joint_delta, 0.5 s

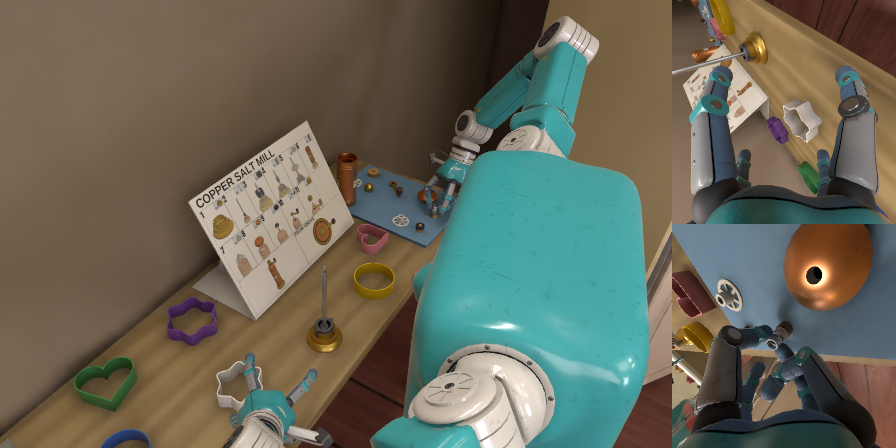R joints 51 115 -108 106 -23 40 -62, 214 -535 856, 17 47 -87, -96 -10 -24, 9, tips 0 -26 123, -17 0 79, 0 -3 115, -43 0 123. L joints 61 77 -94 135 26 -11 72, 339 144 910, 28 -77 -58, -66 28 -70, 126, tips 0 73 123, 73 0 123, 0 -73 123, -73 0 123. Torso joints 458. Base. Camera 56 627 1697, 28 -74 -62, -93 -36 1

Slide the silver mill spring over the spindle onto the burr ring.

R508563571547426562577491t500511495i500500500m500490491r499500500 L500500500500500501500500 B500500500
